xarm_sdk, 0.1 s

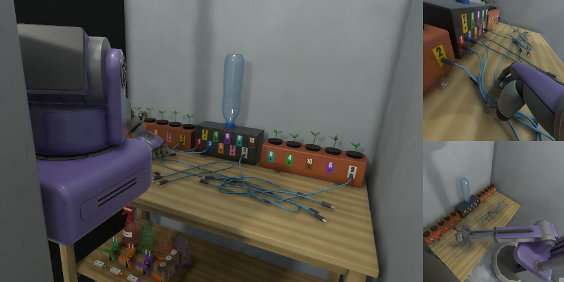R 675 209 14, 43 -4 -90, -14 -99 -3, 8, tips 17 29 104, 18 67 105, 6 36 87, -9 32 78, -18 32 70. Base. Camera -306 -406 444, 89 35 -30, 38 -92 5
arm.set_servo_cartesian([675.4, 208.8, 14.0, -178.3, -25.7, -8.6])
arm.set_gripper_position(72)
arm.move_thumb(17.2, 28.6, 104.1)
arm.move_index(17.9, 66.9, 105.2)
arm.move_middle(5.8, 36.2, 87.0)
arm.move_ring(-8.5, 31.7, 78.0)
arm.move_little(-18.1, 32.0, 69.9)
base.move(0.0, 0.0, 0.0)

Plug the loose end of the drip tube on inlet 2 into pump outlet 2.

arm.set_servo_cartesian([678.6, 214.9, 2.0, -178.4, -25.7, -6.6])
arm.set_gripper_position(69)
arm.move_thumb(17.1, 28.6, 104.2)
arm.move_index(18.1, 66.9, 105.1)
arm.move_middle(6.2, 36.5, 86.2)
arm.move_ring(-8.6, 31.4, 76.7)
arm.move_little(-17.8, 32.0, 70.2)
base.move(0.2, 0.0, 0.0)
